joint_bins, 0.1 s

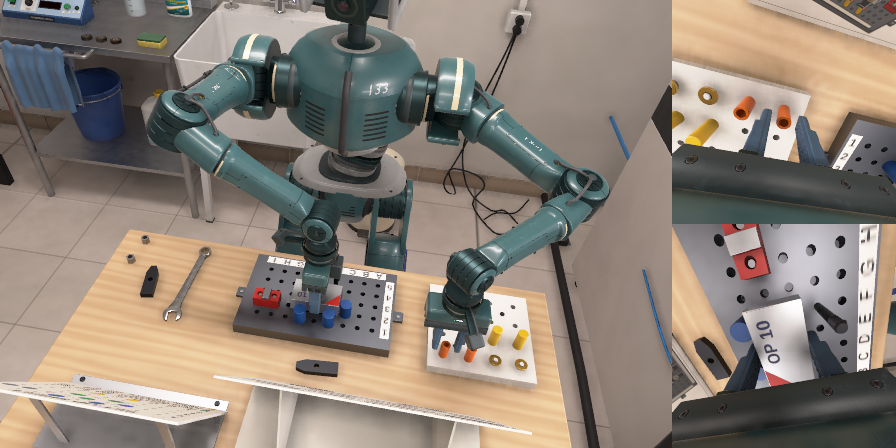R joints 104 9 -119 100 -81 62 -5, 397 -1 40, 1 -1 -100, -100 0 -1, 56. L joints 73 54 -82 101 -101 87 -132, 462 265 40, 0 0 -100, 2 -100 0, 31. Torso joints 420. Base. Camera 1059 107 874, -72 -9 -68, -16 99 5

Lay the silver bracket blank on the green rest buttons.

128 128 128 128 128 128 128 106 127 127 127 127 127 126 128 73 128 128 128 128
